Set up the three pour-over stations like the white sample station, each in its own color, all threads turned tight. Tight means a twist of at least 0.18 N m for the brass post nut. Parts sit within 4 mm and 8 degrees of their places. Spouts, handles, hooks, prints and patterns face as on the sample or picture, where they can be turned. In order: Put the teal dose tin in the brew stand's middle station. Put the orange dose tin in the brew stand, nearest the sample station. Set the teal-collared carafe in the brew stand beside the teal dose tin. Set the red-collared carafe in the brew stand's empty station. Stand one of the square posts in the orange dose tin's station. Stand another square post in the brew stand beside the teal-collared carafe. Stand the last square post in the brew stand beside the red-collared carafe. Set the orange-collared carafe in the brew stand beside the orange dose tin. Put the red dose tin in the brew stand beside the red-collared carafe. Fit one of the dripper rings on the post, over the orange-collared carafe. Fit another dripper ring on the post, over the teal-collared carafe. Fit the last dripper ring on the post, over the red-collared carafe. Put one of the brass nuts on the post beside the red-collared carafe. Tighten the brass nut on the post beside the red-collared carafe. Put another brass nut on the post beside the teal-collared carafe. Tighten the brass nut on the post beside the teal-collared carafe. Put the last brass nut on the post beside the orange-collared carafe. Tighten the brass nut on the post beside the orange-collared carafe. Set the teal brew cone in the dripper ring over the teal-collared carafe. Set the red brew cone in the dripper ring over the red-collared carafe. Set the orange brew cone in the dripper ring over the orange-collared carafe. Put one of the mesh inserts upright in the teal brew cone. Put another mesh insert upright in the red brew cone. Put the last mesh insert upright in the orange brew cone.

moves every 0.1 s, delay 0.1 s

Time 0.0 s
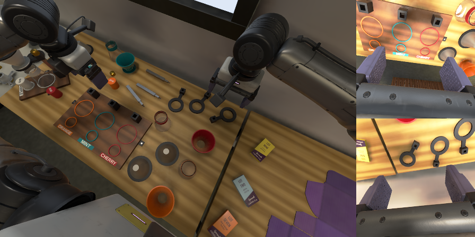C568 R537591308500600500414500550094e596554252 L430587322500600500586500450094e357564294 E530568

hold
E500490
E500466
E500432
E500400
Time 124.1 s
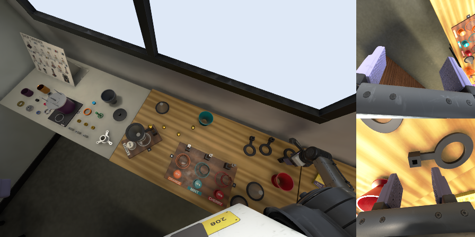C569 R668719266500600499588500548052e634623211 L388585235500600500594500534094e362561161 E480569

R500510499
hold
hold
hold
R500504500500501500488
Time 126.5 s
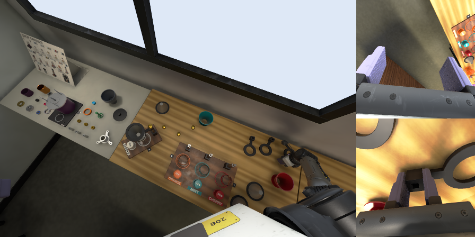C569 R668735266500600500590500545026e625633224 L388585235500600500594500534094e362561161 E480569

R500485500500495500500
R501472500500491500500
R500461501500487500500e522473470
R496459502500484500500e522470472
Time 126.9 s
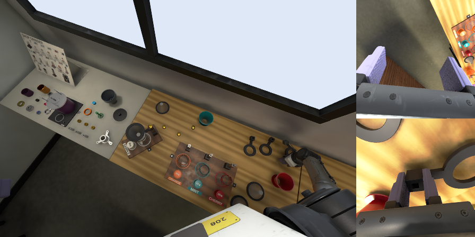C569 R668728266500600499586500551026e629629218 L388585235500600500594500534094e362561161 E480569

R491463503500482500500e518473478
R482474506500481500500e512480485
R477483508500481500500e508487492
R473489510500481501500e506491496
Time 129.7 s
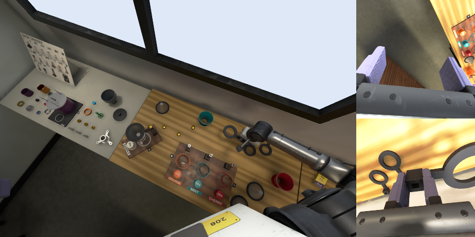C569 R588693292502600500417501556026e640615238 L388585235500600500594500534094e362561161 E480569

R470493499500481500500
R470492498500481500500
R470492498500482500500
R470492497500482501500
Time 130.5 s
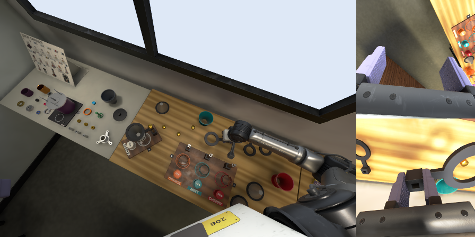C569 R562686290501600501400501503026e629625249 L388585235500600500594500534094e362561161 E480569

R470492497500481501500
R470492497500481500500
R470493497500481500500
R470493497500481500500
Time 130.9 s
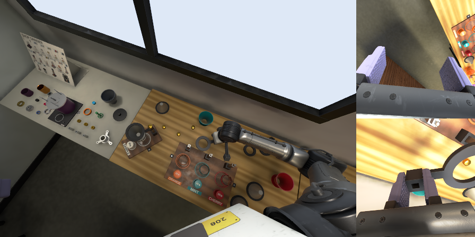C569 R551683289501600502402501479026e624629253 L388585235500600500594500534094e362561161 E480569

R470492497500482500500
R470492497500482501500
R470492497500481501500
R470492497500481500500
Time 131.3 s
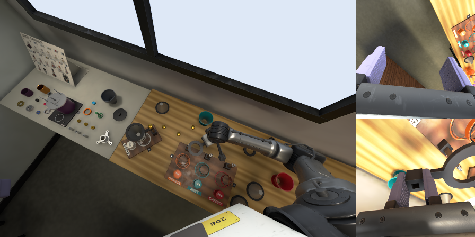C569 R538680287500600502412501452026e615634259 L388585235500600500594500534094e362561161 E480569

R470492497500482500500
R470493497500481500500
R471493497500481500500
R472496497500482500500
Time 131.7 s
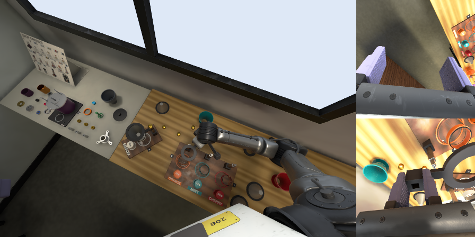C569 R525677286500600502429502429026e604638266 L388585235500600500594500534094e362561161 E480569

R476501497500483500500
R484513498500485501500
R492523499499487501500
R498522499499491500500
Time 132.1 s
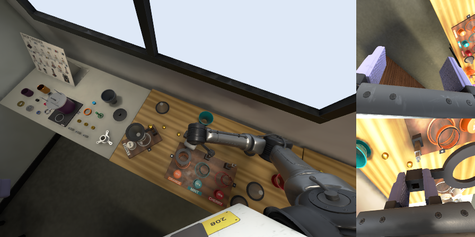C569 R514680285499600502452502412026e595640270 L388585236500600500594500534094e362561161 E480569

R500516500500494500500
R500508500
hold
hold
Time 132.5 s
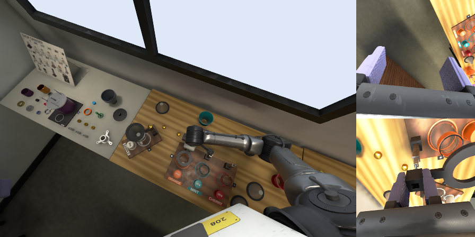C569 R514686285499600502459502409026e595640270 L388585235500600500594500534094e362561161 E480569

hold
R500502500
R499505500
R499508500
R500510500500500499500
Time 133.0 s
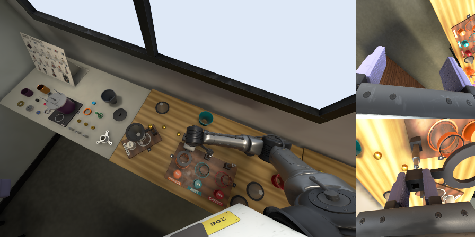C569 R514687285499600502458502409026e595640269 L388585235500600500594500534094e362561161 E480569

R500511500
R499511500
R500512500
R500512500
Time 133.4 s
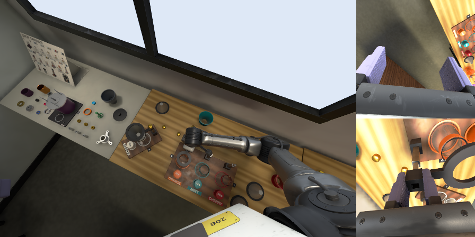C569 R514692285500600502458502409026e594641268 L388585235500600500594500534094e362561161 E480569

R500513500
R500513500
R500511500
R500509500
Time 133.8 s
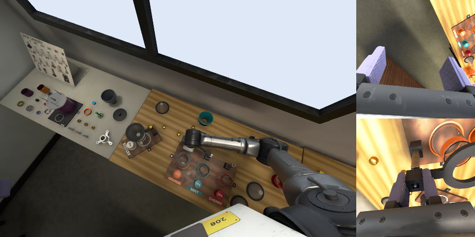C569 R514698285500600502458502409026e593642267 L388585235500600500594500534094e362561161 E480569

hold
R500501500
hold
R500500500
R500500500500500500514
hold
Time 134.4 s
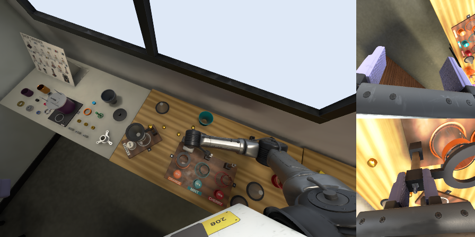C569 R514700285500600502458502409026e593642267 L388585235500600500594500534094e362561161 E480569

hold
hold
hold
hold
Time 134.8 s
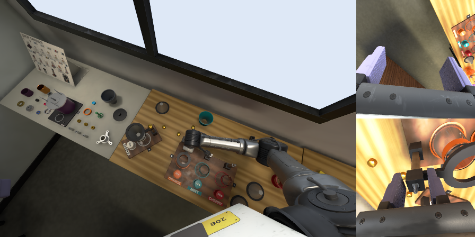C569 R514700285500600502458502409040e593642267 L388585235500600500594500534094e362561161 E480569

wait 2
R500493500
R502485501
R509482502
R520484503499499500513
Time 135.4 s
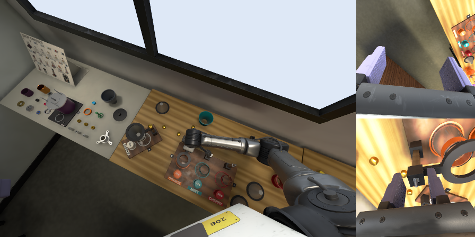C569 R514696285500600502459502409040e594642267 L388585235500600500594500534094e362561161 E480569

R535496506
R548507509500499500500
R554513508500499500500
R554513508500498500500e541473496
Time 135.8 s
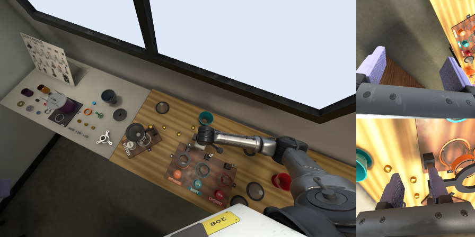C569 R531695288500600502460502408049e606636267 L388585235500600500594500534094e362561161 E480569

R553514509
R553514509500499500500
R553514509499499500500
R554513509
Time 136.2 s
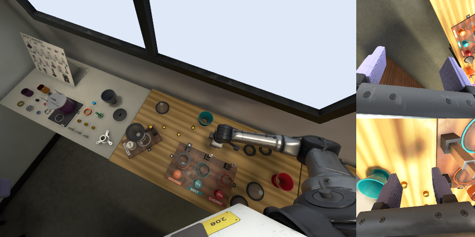C569 R557702292500600501462501407053e626621264 L388585235500600500594500534094e362561161 E480569

R554513510500499500500
R554513509500498500500
R553513508
R553513509500499500500
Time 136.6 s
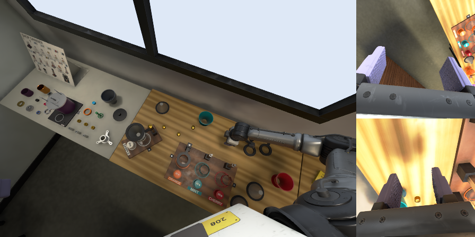C569 R577707295500600501464501407053e633613262 L388585235500600500594500534094e362561161 E480569

R553513509500499500500
R554513509500499500500
R554513509500498500500
R553513508
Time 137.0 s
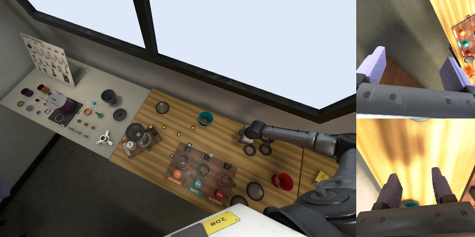C569 R600713299499600501465500406053e639606261 L388585235500600500594500534094e362561161 E480569

R553513508500499499500
R551514508500499499500
R538517507
R523519504500499500500
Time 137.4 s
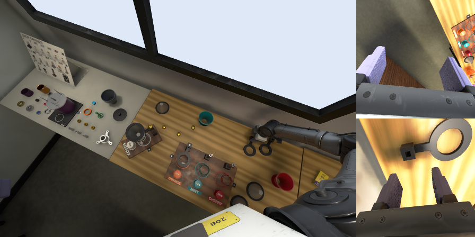C569 R623719303500600500467500406053e640604261 L388585235500600500594500534094e362561161 E480569

R509513501
hold
hold
hold
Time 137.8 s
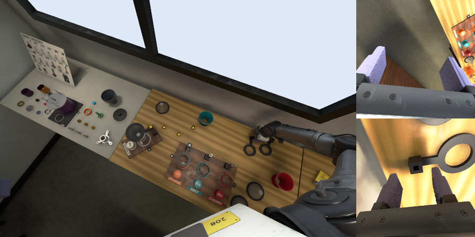C569 R627723303500600500468500405053e638608261 L388585236500600500594500534094e362561161 E480569

R500504500500500500488
R500509500
R499514500
R500518500
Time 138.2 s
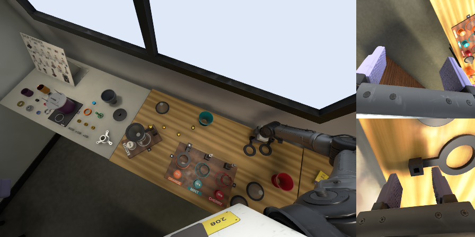C569 R627727303500600500468500405053e635611261 L388585235500600500594500534094e362561161 E480569

R500518500
R500516500
R500512500
R500509500
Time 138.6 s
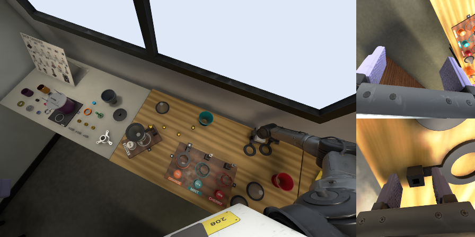C569 R627733303500600500468500405045e631618260 L388585235500600500594500534094e362561161 E480569

hold
hold
hold
R500500500500501500460
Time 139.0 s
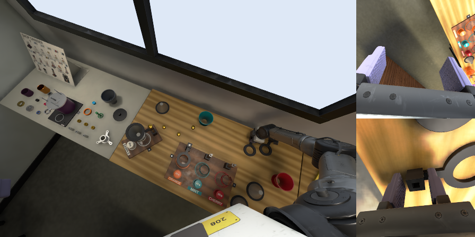C569 R627735303500600501468500405041e630619260 L388585235500600500594500534094e362561161 E480569

hold
hold
hold
hold
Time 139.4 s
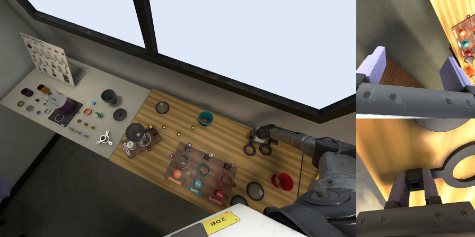C569 R627735303500600501467500406026e630619260 L388585235500600500594500534094e362561161 E480569

hold
R500494500
R500487500
R501474500
R501463500
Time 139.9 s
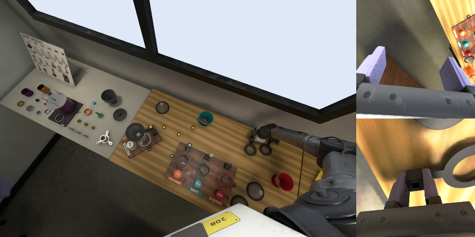C569 R627729303500600501467501406026e634613260 L388585235500600500594500534094e362561161 E480569

R501453500
R499448500
R495448499499500500500
R490453496
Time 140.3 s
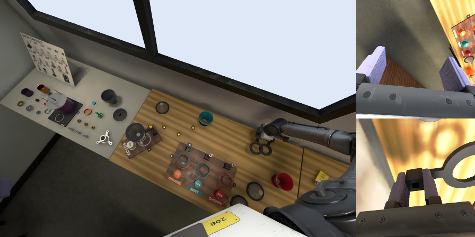C569 R626708303500600501467501406026e644594261 L388585236500600500594500534094e362561161 E480569

R482459493
R476466490
R468473487500501501500
R461478485500502501500
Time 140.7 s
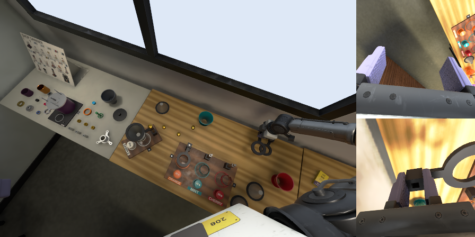C569 R616692299500600501466501406026e648581262 L388585235500600500594500534094e362561161 E480569

R455483483
R452487481500501500500
R450489480500502500500
R449489480
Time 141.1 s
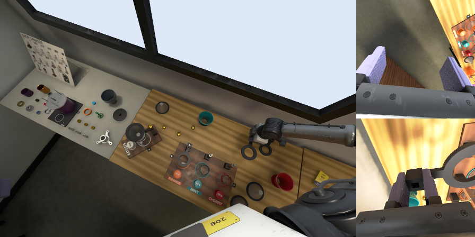C569 R599687292500600501465501406026e647581262 L388585235500600500594500534094e362561161 E480569

R449488480500502500500
R449488480e490528503
R450489480500501501500
R450489481500501501500
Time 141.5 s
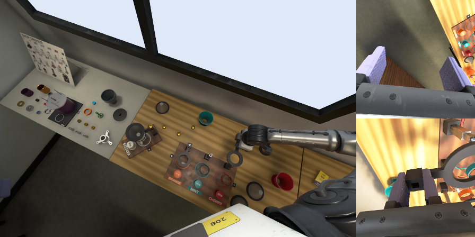C569 R574681283500600502462502407026e643595263 L388585236500600500594500534094e362561161 E480569

R450489480499502500500
R450489480500502500500
R453492481
R459498484500501500500
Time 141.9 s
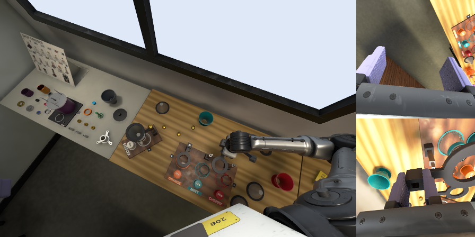C569 R553677274500600502460502408026e632614263 L388585235500600500594500534094e362561161 E480569

R472510489
R486521494500501501500
R496522498
R499517499
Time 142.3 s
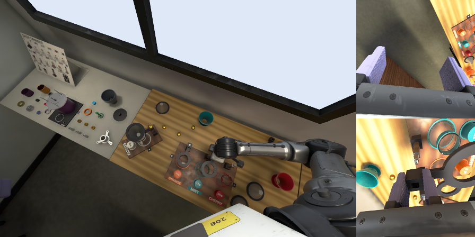C569 R545683271500600502458502409026e626623262 L388585235500600500594500534094e362561161 E480569

R500509500
hold
hold
hold
hold
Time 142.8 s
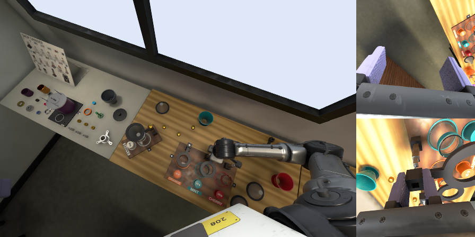C569 R545686271499600502459502409026e625624261 L388585235500600500594500534094e362561161 E480569

hold
hold
R500499501
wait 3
R500502499499501500500
R500504499
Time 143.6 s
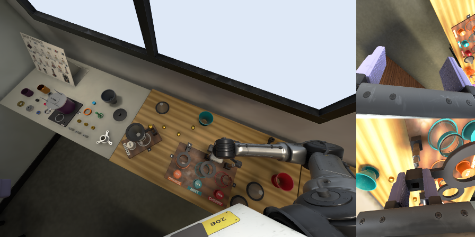C569 R545686271499600502458502409026e625624261 L388585235500600500594500534094e362561161 E480569

R500506499
R500507500
R500508500
R500510500
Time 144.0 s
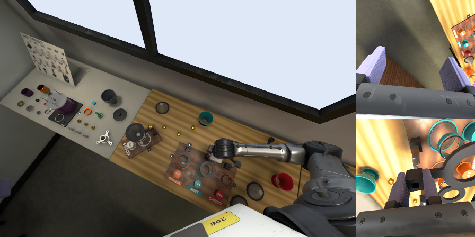C569 R545689271499600501458501409026e624625260 L388585235500600500594500534094e362561161 E480569

R500511500
R500511500
R500511500
R500511500
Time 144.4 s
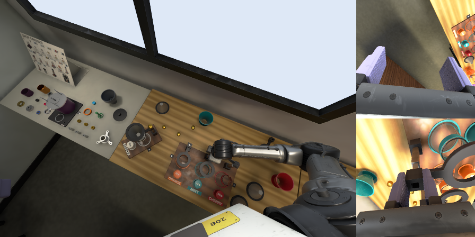C569 R545694271499600501458501409026e623627259 L388585235500600500594500534094e362561161 E480569

R500511500
R500511499
R500510499
R500508500
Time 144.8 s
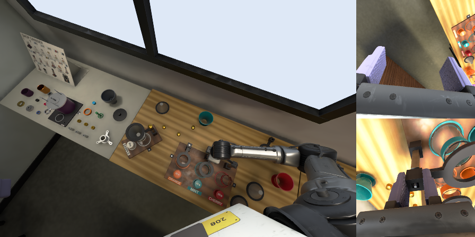C569 R545698271499600501458501409026e622628258 L388585235500600500594500534094e362561161 E480569

hold
hold
R500501500500500499514
hold
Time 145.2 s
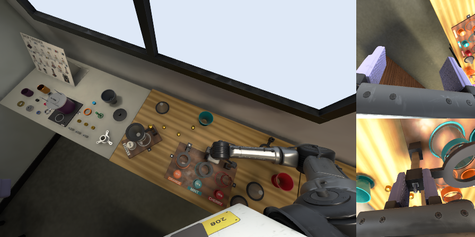C569 R545700271499600501458501409026e622629258 L388585235500600500594500534094e362561161 E480569

hold
hold
R500500500
hold
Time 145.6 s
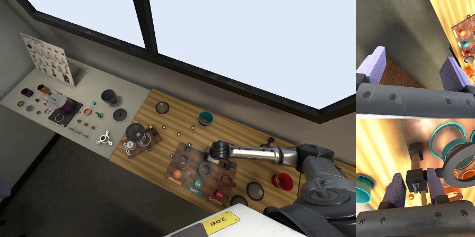C569 R545700271500600501458501409040e621629258 L388585235500600500594500534094e362561161 E480569

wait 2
R500493500
R502485500500499500500
R509481503500497499500
R518482505500495498512
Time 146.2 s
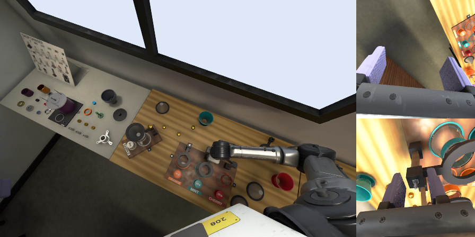C569 R545697271500600501458501409040e622628258 L388585235500600500594500534094e362561161 E480569

R533492509501490495500
R546503512502486493500
R553509514502485492500
R554509514502484492500
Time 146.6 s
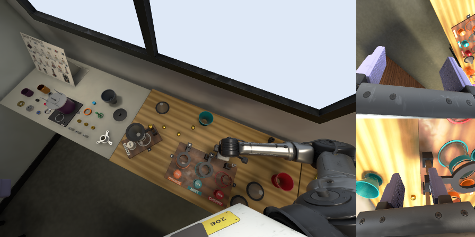C569 R558693274507600503472505404048e630618261 L388585235500600500594500534094e362561161 E480569

R553509515502484492500
R553509515502484492500
R553509514502484492500
R553509514502484492500
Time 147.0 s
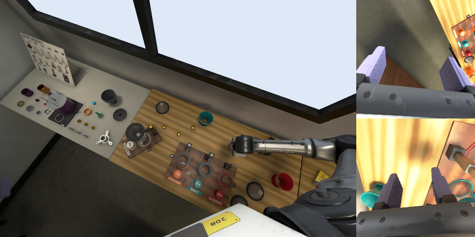C569 R584698282518598510499510401052e640603261 L388585235500600500594500534094e362561161 E480569

R553509515502484492500
R553508515502485492500
R552508514502485492500
R552509514502484492500
